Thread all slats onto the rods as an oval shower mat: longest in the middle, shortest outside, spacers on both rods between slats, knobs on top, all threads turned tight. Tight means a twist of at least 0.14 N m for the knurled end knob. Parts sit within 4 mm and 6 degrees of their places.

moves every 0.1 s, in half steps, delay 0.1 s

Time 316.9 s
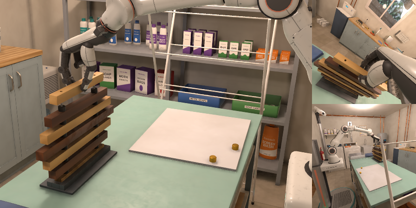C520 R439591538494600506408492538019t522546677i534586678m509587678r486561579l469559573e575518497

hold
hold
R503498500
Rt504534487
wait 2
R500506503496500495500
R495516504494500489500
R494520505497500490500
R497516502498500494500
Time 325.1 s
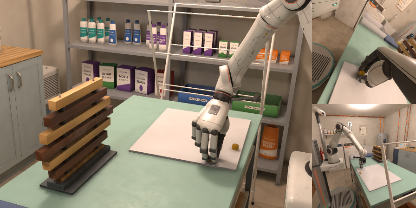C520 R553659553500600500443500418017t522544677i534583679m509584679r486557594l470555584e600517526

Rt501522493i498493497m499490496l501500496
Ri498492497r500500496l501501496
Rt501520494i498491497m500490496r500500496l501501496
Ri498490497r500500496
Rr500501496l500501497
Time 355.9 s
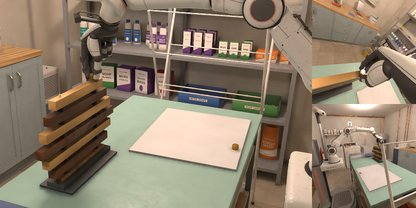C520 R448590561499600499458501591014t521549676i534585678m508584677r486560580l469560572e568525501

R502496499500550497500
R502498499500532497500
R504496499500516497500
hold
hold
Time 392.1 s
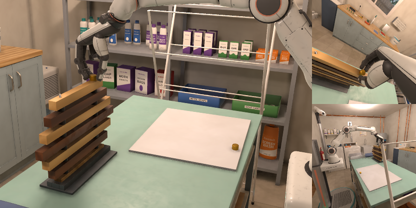C520 R448590561502600500411501545025t521543676i534590678m508590678r486557588l470555580e573522506

R502498503498442504500l500500503
R501498502497440502500r500500503
R501500502498438501500r500500503l501499501
R502500503498440501500
R504500502496454501500
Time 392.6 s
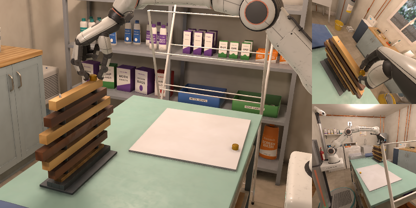C520 R448589561500600502401500489025t521543676i534590678m508590678r486557593l469556585e569530516

R506500501496470501500
R504500499497486500500
hold
hold
hold
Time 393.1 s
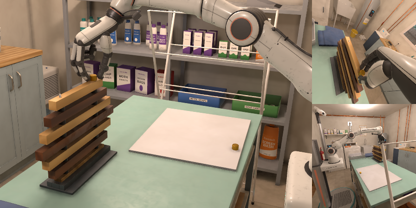C520 R448590562500600500407500464025t521543676i534590678m508590678r486557594l470555585e563541522

Rt500503500i500497500m501495499
R503498500500502500500t500504500i500496500
Ri500496500m500495500
Rt500500501i500496500m500499500
R502498499500502500500t500498500i500496500m500501500
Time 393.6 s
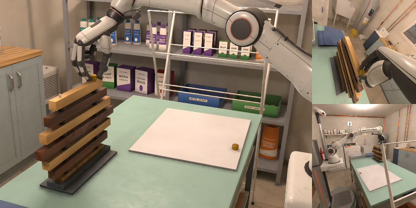C520 R448590562500600500406500465019t521546677i534586678m509586678r486557594l470555585e563541522

R502498499500504500500t500501500i499500500m500499500
R503498498500514500500t500506498i499500499m500497499r500500498l500500498
R504498499500528500500i499499499r500500496l501500496
R503496498500542500500r500500496
R503496498500554500500t501504499i500497500m500497499r500500496l501501496
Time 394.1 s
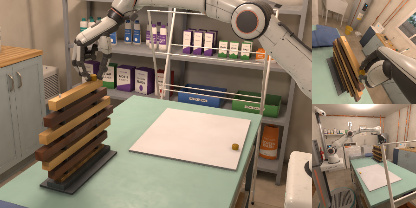C520 R448590562500600499402500481017t521547676i533586678m509586678r486557591l470555582e566536519

R503494498501558502500t501505499i500497499m500496499r500500496l501501496
R503494498503556500500t502506499r500500496
R500494497503552500500t502507498i499497499m499496498r500501496l500501497
R500494497503550500500t502508498i499496499m499496498r499501496l500501497
R502494499503550500500r499501496l500501497
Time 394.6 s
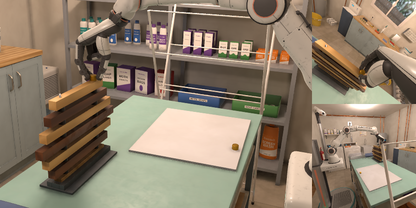C520 R448590562500600498405501532015t521548676i534585678m509584677r487557584l470557576e573524509

R502494499503550500500i499495499r499501497l500501497
R502494499503554500500r500502498l500501498
R502494499502558499500l500501498
R500496497502566499500r500502499l500501499
R499496498503576498500
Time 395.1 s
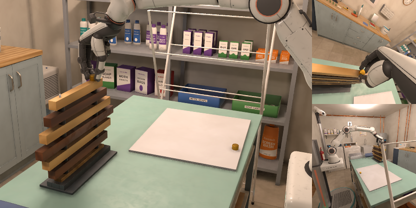C520 R449590561499600498434501575015t521548676i534585678m508584677r486559580l469559573e572522503

R500496497502574496500r499502499
R500498497502566496500
R502498499500550497500
R502498499500532497500
R503498498500516497500
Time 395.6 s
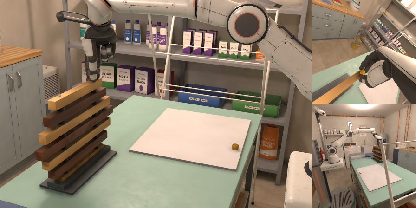C520 R448590561499600499488501599015t521548676i534585678m508584677r485561580l469559572e558535501

hold
hold
Rt502507498m500497499
R502498499500498500500t501503499i500498499m500499499
Rt500499500i500501500m500501500
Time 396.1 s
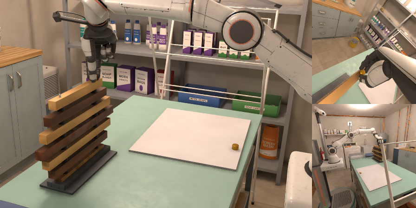C520 R448590561500600500492500600015t521548676i534585678m508584677r485561580l469559572e555539501

R504496499500496500500i500501500m500501500
R503496500500484500500t500498500i500502500m500502500
R503496500500468500500t500497500i500502500m500502500
R504496502501450502500t500497500i500502500m500503500
R504496502501434502500t500499500
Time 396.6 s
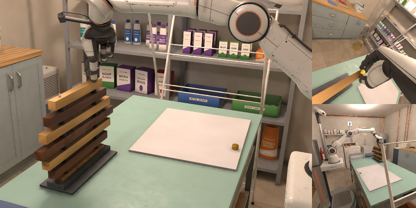C520 R448590561501600500474501596021t520545676i534588678m508587677r485561580l469559572e559534501

R507496502500426503500i500501500r500500501l500500501
R506496501498428504500t501499500i500501500m500501500r500500504l500499502
R505496504499430506500r501499506l501497507
R504496505499436506500r501498504l500498504
R502496503500440503500m501501501r500497508l501498507
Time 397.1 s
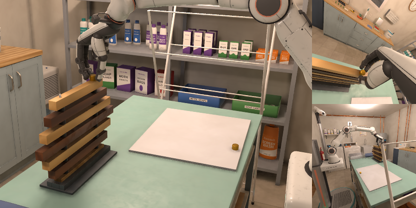C520 R448590561501600500419501558025t521543676i534590678m508589677r486560585l469557577e572522504

R501496502500442503500l501499506
R503498500497442502500m500501500r499499506
R504500502497442502500t500500501r500500503l501500502
R502498503497440502500l501500501
R502498503497436502500
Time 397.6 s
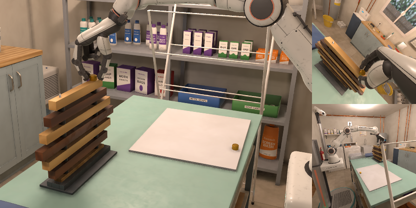C520 R448590561501600501400501506026t521543677i534590678m509590678r486557593l470556584e572525511

R502500503498440501500
R504502502497456500500
R504500499496474501500
R506500501497488500500
hold
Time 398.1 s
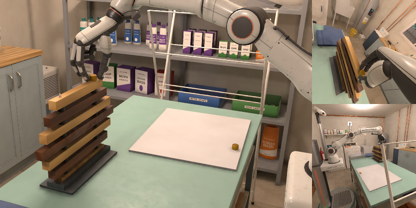C520 R448590562499600501406500465025t521543677i534590678m509590678r486558593l470556584e564540521

hold
hold
R502498499t500506500i500495500m500495500
hold
R502498499500502500500t500506500i500494500m500495500
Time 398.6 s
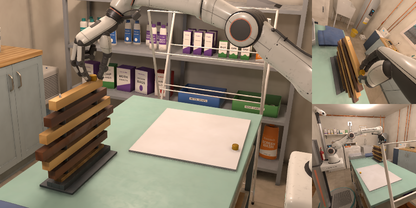C520 R448590562500600500406500465020t521546677i534587678m509588678r486558593l470556584e563542522

Rt500501499i500499500m500495500
R503498498500502500500t500505498i499498499m500499499
R503500498500504500500t501509497i499496498m500498498r500500498l500500498
R502498499500514500500t501512497i499495498m500498498r500500496l501500496
R502496499500528500500t501509498i499496499r500500496
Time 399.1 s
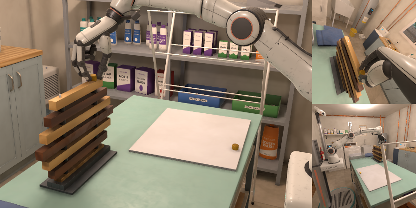C520 R448590562500600500405500468016t521547677i534585678m509585677r486558592l470556583e563540522

R503496498500542500500t502509498r500500496l501501496
R503496498501554502500t503509498i499496499m500496499r500500496l501501496
R502496496501556502500t503510497i499495498r500501496
R502496496501554502500t502511497m500495498r500501496l500501497
R502494499503554500500r499501496l500501497
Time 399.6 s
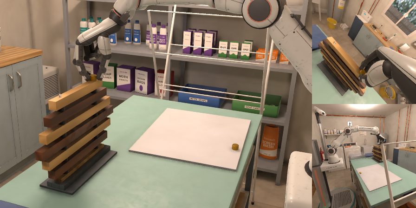C520 R449590562500600498401501512016t520548677i534585678m509586678r486558585l471557577e571527513

R502494499503552500500i499495499r499501496l500501497
R502494499503550500500
R502494499503550500500r500502498l500501498
R502494499503554500500
R502494499502558499500
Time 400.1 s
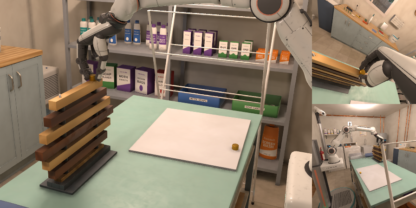C520 R448590561499600498419500558015t520548676i534585678m509586677r486559581l469559573e574522505

R500496500502568499500t503510497r499502498
R499496498503574498500
R500496497503574498500
R500496497502568496500
R502496499500550497500
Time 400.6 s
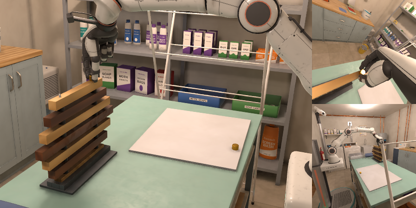C520 R448590561498600499471500596016t521548676i534585678m509586677r485561579l469559572e565528501

R502498499500532497500
R504498499500516497500
hold
hold
hold
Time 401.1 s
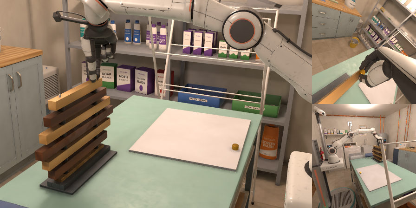C520 R448590561499600500492500600015t520548676i534585678m509586677r485561579l469559572e555539501

hold
hold
R503496500
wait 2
R504496502
hold
Rt503508499i499496499m500496499
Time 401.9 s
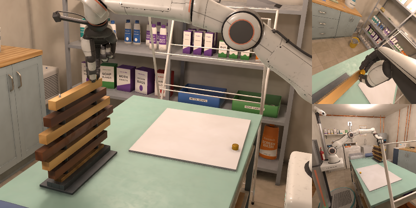C520 R448590561500600500491500600015t521548676i534585678m509586677r485561579l469559572e555539501

R503496500t501503500i500499500m500499500
Rt500499500i500501500m500501500l500500501
Ri500501500m500502500l500500501
R503498500500496500500t500499499i500502499m500502499l501500500
R503498500500484500500t500498500i500503500m500503500l501500500
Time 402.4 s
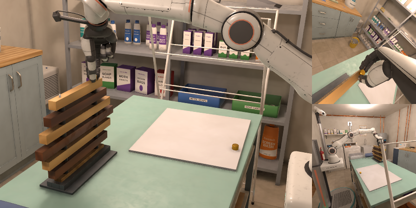C520 R448589561500600500491500600019t521546677i534587678m509587678r485561579l468559573e555539501

R504498502501468502500t500497500i500503500m500503500
R504496502501450502500m500501500
R506496501501436502500
R505496504500430503500i500501500r500498505l501498503
R506494501498428504500l502496505
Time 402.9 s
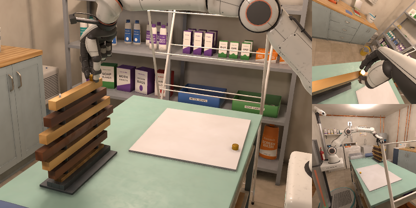C520 R448590561501600500450500586025t520543677i534590678m509590677r485561579l469559572e565527501

R504496502498430504500t501500500r500497509l501498507
R504496502501434504500r501499506l500499504
R502496503498440504500m500501501r500500505l500500503
R504496502498442504500r500500503l501500502
R502498503498442504500r500500503l501500502
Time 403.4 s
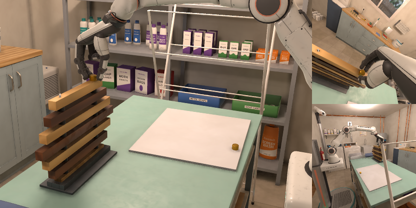C520 R448589561501600500408501540026t521543677i534591678m509590678r486558590l469555580e573522506

R501500502497440502500r500500503l501500503
R501500502497440502500r500499502
R503500500498436501500r500499502l500500502
R504498502498442501500
R504500502496456501500
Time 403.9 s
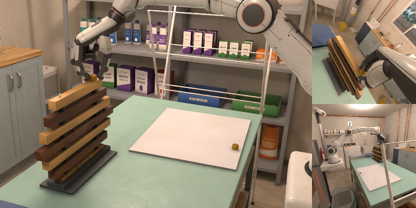C520 R448589562500600501401500483026t521543677i534591678m509591678r486557594l470555584e569531516

R503500500497470500500
R503500500497486500500
hold
R504498499
hold
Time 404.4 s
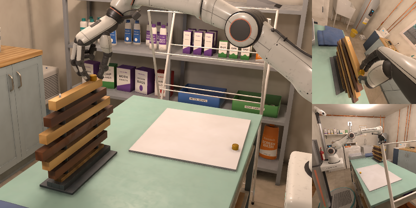C520 R448589562500600500406500465026t521543677i534591678m509591678r486557594l470555584e563542522

hold
hold
R503500498
R502500496
hold
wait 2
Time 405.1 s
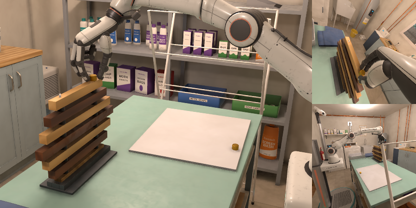C520 R448590562500600499406500465026t521543677i534591678m509591678r486557594l470555584e563542522

Rt500505500i500495500m500494500
Ri500494500
Rt500505500i500494500m500494500
R504498499500502500500t500499500i500494500m500494500
Rt500503499i499498499m500498499
R503498500500504500500t501508498i499497499m500497498r500500497l501501498
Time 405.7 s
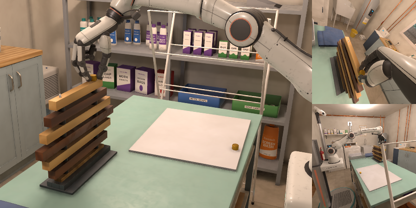C520 R448590562500600499406500466017t521546677i534585679m509584679r486557594l470555584e563541522

R501498502500514500500t501513496i499497498m500497497r500500496l501501496
R503498498500528500500t501511497i499495498r500500496
R503498498500542500500t501511497i499494498m499494498r500500496l501501496
R503496498503554500500r500500496l501501497
R503496498503556500500r500500496l501501497
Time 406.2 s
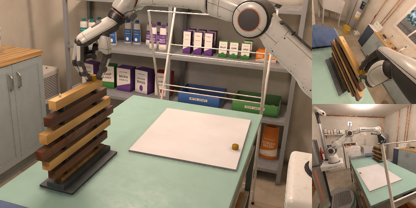C520 R448590562500600498401500486015t521548676i534585678m509585678r486557589l470557580e568533518

R503496498503556500500m500495498r500501496l500501497
R502494499503552500500
R502494499503550500500r499501496l500501497
R502494499503550500500
R503496498502550499500r499501497l500501497
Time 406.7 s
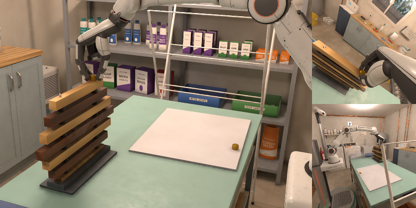C520 R448590562500600499407500537015t521548676i534584678m509584678r486558583l470558575e573523508

R502494499502554499500
R500496497502558499500r500502498
R500496497503566498500
R500496497503574498500
R500496497502574499500
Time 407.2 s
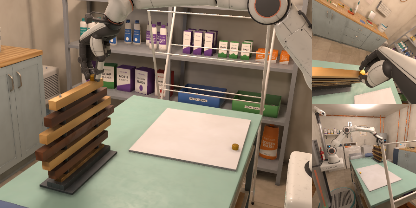C520 R449590562499600499440501580015t521547676i534584678m509584678r486560580l469559572e570523502

R500498497500568497500
R500498497500550497500
R500498497500532497500
R503498498500516497500
hold
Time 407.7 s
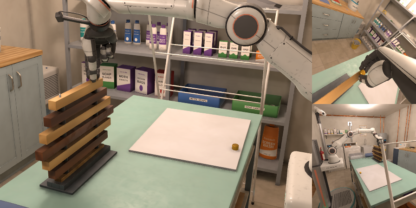C520 R448590562499600500489500599015t520548676i534584678m509584678r486560580l469559572e556537501

hold
R503498498
Rt502508498i499496499m500496498
Rt501503500i500499500m500499500
Rt500499500i500501500m500501500
Rt500498500m500501500
R503498500500496500500t500498500i500501500m500502500
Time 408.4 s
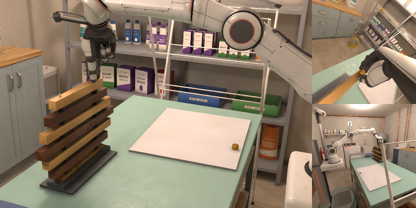C520 R448589561500600500491500600017t520547677i535586678m509585679r486560580l469559572e555539501

R503498500500484500500t500497500i500502500m500502500
R504498502500468500500t500496500i500504500m500504500
R504498502500448500500t500496500m500504500
R504496502500432503500
R505496504500428503500t500499500m500502500
